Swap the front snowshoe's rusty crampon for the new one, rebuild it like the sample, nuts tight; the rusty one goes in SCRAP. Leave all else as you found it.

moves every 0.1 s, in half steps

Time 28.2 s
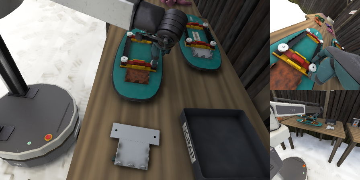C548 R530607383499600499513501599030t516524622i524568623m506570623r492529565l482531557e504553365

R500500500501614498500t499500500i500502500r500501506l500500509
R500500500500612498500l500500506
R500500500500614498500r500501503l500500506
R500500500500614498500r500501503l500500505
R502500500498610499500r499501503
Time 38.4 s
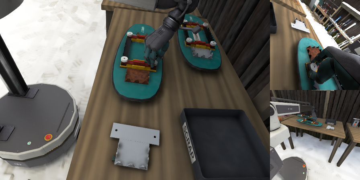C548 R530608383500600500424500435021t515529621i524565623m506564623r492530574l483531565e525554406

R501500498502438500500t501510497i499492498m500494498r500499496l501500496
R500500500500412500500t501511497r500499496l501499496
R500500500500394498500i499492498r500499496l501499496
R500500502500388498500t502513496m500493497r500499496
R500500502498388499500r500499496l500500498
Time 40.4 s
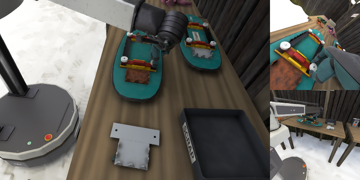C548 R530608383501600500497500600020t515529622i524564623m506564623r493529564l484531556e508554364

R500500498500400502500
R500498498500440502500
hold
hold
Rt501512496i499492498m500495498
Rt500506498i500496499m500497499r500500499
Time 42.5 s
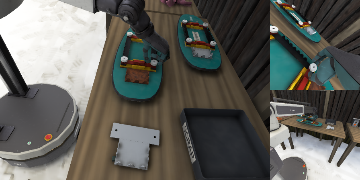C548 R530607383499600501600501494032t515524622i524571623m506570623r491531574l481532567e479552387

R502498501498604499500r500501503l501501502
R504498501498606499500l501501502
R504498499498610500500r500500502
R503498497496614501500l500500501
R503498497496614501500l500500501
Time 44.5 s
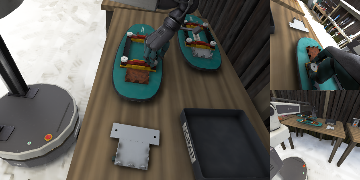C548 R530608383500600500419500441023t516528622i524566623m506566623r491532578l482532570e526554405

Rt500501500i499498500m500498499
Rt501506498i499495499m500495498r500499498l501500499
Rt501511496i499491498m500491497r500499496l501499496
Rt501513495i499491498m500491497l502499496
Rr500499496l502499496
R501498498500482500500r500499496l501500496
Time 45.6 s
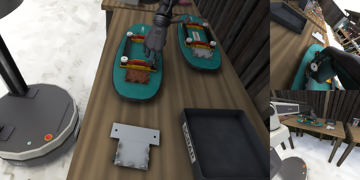C548 R530608383500600501479501402019t516530621i524563623m506565623r492529569l484531559e508553412

R500500500500388498500r500499496l500500498
R500500500500388498500
R500500502500388498500r500500496
R500500502500388498500
R500500500501390498500
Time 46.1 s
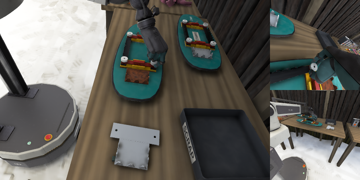C548 R530608384499600500568501427019t516530621i524564623m506565623r492528566l484531557e483553403

R500500500501396498500
R500500500501398498500
R500500498502396500500
R500500498502392500500
R500500498504390499500
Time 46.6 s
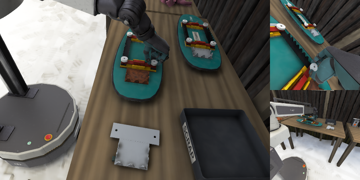C548 R530608384500600499596501528019t516530621i524563623m506565623r492528565l484531556e481553381

R500500498504388499500
R500498498502388501500
R501498498502388501500
R501500498502388501500
R501500498500388502500
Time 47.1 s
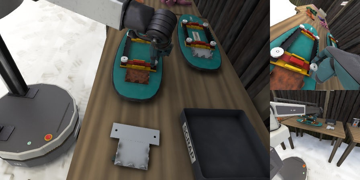C548 R530608383501600499522500597019t516530621i524563623m506565623r492528565l484531556e504554365

R501498498501388504500
R501496498501410504500
R502494500501454504500
R500494500
hold
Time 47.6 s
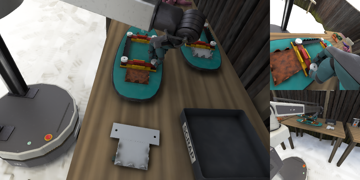C548 R530607383501600500460500592019t516530621i524563623m506565623r492528565l484531556e521553367

hold
hold
R500496500
R500494500
hold
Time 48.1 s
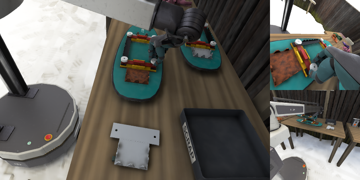C548 R530606383500600500461500592019t516530621i524563623m506565623r492528565l484531556e521552367

hold
hold
R500484500500502500500
R499470502500508500500
R494474508500532500500
R487484515500558500500
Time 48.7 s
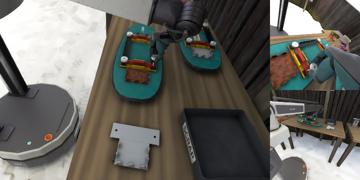C548 R530602384500600500466500594019t516530621i524563623m506565623r492528565l484531556e517548367

R482492521500572500500
R481498523502580500500
R481500523502584500500
R483500523500582498500
R483502523500582498500
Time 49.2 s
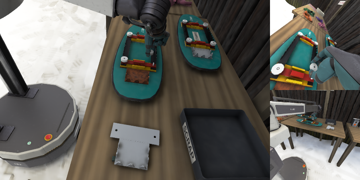C548 R525600390499600500537500593019t516530621i524563623m506565623r492528565l484531556e493547372

R481502523500584500500
R481502523500584500500
R481502525500584498500
R481502525500584498500
R483504523500580500500t499513496m500493498r500501498
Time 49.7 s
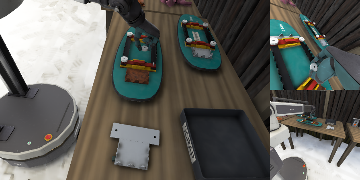C548 R519601397500600501595500531019t516530621i524563623m506565623r492528565l484531556e470547391

R486518520498568500500
R489534515498554499500
R496544507498532499500
R500546502
R502536500
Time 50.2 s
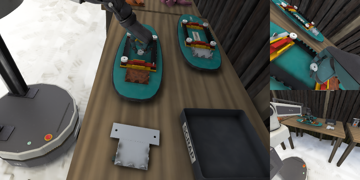C548 R517609400500600500600500491019t514530621i524563623m506566623r492529565l484531556e465555403

R500522498
Rt502512496m500491497
hold
R502502500
hold
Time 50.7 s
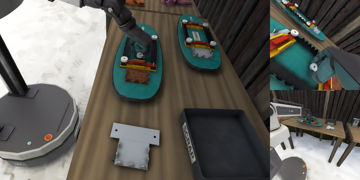C548 R516612400500600500600500491019t515530621i524563623m506565623r492529565l484531556e464557403

Rt501510497i499495499m500494498
Rt500503499i500498499m500498499r500500499
R502500500t499500500i500501500m500501500r500500501l499500500
Rt499500500r499500500l500500499
Rt500499500i500501500m500501500r500500499l501500500
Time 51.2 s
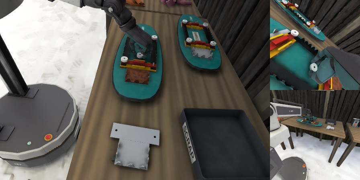C548 R517612400500600500600500491022t515528622i524564623m506566623r492529565l483531556e465557403

Ri500501500m500501500r500500499l501500500
Rt500497500i500503500m500503500
Rt500495500i500506500m500507500r500500503l499500504
Ri500506500m500506500r499501507l499500505
Rm500503500r499501505l499501510
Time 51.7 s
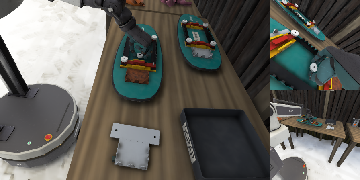C548 R517612400500600500600500491032t515524622i524570623m506572623r492529568l483531559e465557403

Rt500499500i499502500r499502508l500501507
Rm500499500r500502507l500501505
R500498498r500501504
R500484498r500501502l500501505
R500470498502504500500r500500501
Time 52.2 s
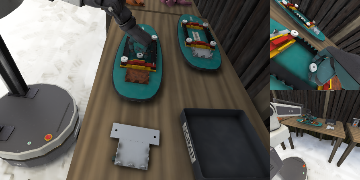C548 R516611400500600500600500491034t515523622i523572623m506572623r491531577l482532567e464556403

R497458495500520500500
R492454492500540500500
R487470487500560502500
R483490481500574502500
R483498481500582500500
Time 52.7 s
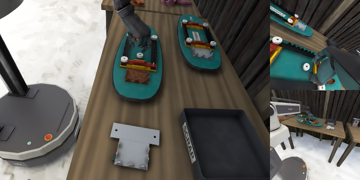C548 R514602398500600501590500457034t515523622i523572623m506572623r491531578l482532570e463548410

R483500481498584500500
R483502481498582500500
R481502482498582500500
R481502482499584502500
R484502483500582502500
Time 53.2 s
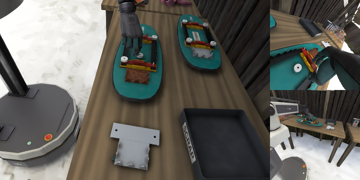C548 R508602393501600500526500403034t515523622i523572623m506572623r491531578l482532570e472548419

R483502481500582502500
R481500482501582504500
R481500482501582504500
R483502481500582502500
R483502481500578502500
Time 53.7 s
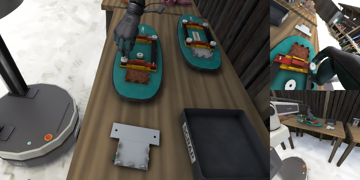C548 R503602388501600500450501413034t515523622i523572623m506572623r491531578l482532570e488548415

R486502483501568504500
R491506488501548504500
R494508493500528502500
R497506497502512500500
hold
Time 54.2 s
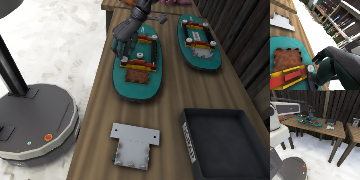C548 R500603386501600500421501439034t515523622i523572623m506572623r491531578l482532570e495549408

R502502500500500502500
hold
R501500498500500500500
hold
R501508498
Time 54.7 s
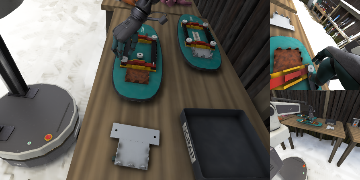C548 R500603385500600500420500440034t515523622i523572623m506572623r491531578l482532570e496550408

R501518498
R501522498500500498500
R500520500
R500512500
hold
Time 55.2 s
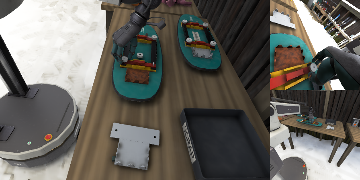C548 R500608385501600500420501440034t515523622i523572623m506572623r491531578l482532570e495554408

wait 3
Rt500503500i500498500m500496500
Rt500504500i500497500m500494500
Rt500504500i500497500
Rt500504500i500497500m500494499
Ri500497500m500494500
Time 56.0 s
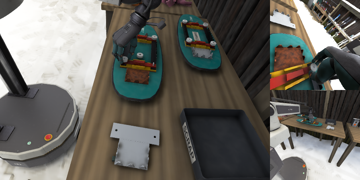C548 R500608385501600500420501439024t515527622i523567623m506565623r491531578l482532570e495553408

Rt500503500i500497500m500499500
Rt500498500i500496500
Ri500496500
Ri500496500
Rt500504500i500499500m500497499
Rt501510498i500497499m500495498r500499497l500500499
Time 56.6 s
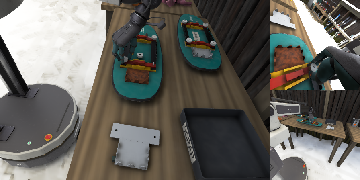C548 R500608385501600500420501440022t515527622i524564623m506565623r491531578l482532570e495553408

Rt501515496i499495498m500492497r500499496l501499496
Ri499494498r500499496
Rt501513496i499493498m499491497r500499496l502499496
R502500500500486500500r500499496l502500496
R502500500500462500500i499493499r500499496l501500496
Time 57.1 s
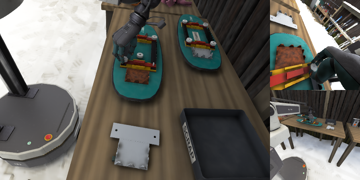C548 R500608385501600500423501436020t516529622i524563622m506564623r492530573l483531564e495554408

R500500500500436500500t500513496r500499496l501499496
R500500500500408500500r500499496l500499496
R500500500498392500500r500499496
R500502502498388500500r500499496l500500498
R500502502500388500500t499513496r500500496l500501498
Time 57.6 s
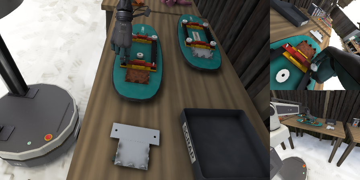C548 R501608386499600501509501400019t516529622i524563623m505564623r492528567l483530558e473553415

R498502500500388498500
R498502500500390498500
R498502500502392500500r500500497
R498502500502394500500
R498502500501400498500
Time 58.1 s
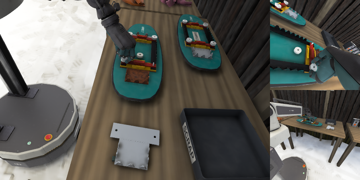C548 R500608386499600500590501456019t515530621i524563623m505565623r492528565l483531556e451552402

R498502499501402498500
R500502498501402498500
R500502498502400500500
R500502498502394500500
R500502498504388499500
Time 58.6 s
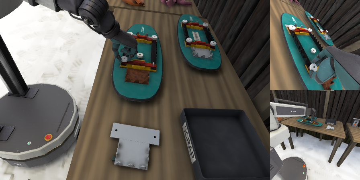C548 R500608386500600499587500549019t515530622i524563623m505565623r492528564l483531556e453553382

R501502498504386501500
R501502498502388501500
R501502498502388501500
R501502498500388502500
R501502498500388502500
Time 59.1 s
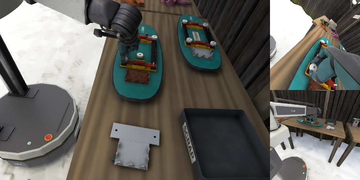C548 R500608386501600499510501599019t515529622i524563623m505564623r492528564l483531556e478553368

R503502497501392504500
R503500497501430504500
hold
R502502500500496502500
hold
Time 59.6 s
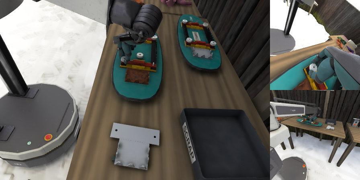C548 R500608386500600500459500591019t516529622i524563623m505564623r492528564l483531556e492554371

Rt499510497i499495499m501494498
Rt499504499i500498500m500498499r500500499
Rt500499500i500501500m499500500r500500501
R502500500m499500500r499500500
R502496500500504500500t500499500i500501500m500501500r500500499
R500494500500520500500t500499500i500501500r500500499
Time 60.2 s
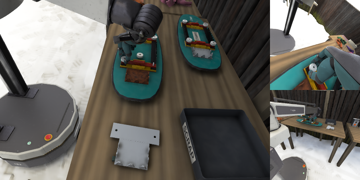C548 R500608386500600500460500592023t516527622i524565623m505565623r492528565l483531556e492553371

R500494500500538500500t500498500i500503500m500503500
R500498498500568500500t500496500i500506500m500505500r500500503l500500502
R500500498500598500500t499497500r500501506l500499506
R500500500502610500500t499499500m501503500l500500506
R500500502501614498500l499501509
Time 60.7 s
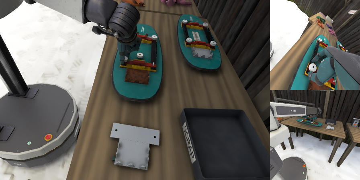C548 R500607386499600500530500595032t515524622i524571623m506571623r492529570l483531561e473553368

R500500502500614498500r499502505
R500500500500614500500r499502506
R500500500500612498500
R500500502498612499500r500501503l500501502
R500500500498606499500l500501503
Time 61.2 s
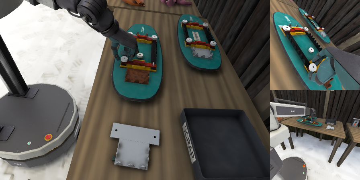C548 R500607386499600501598501518032t515524622i524571623m506571623r491531577l482532568e451552385

R502500500498600499500
R504500501498598499500
R504500501498598500500
R504500499498600500500
R503500497498606500500
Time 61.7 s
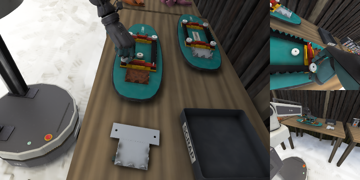C548 R500607386500600502572502431032t515524622i524571623m506571623r491532578l482533570e453552406

R503500497498612500500
R503498497497614503500
R501500498497614503500
R502502500499614502500
R502502500501614504500
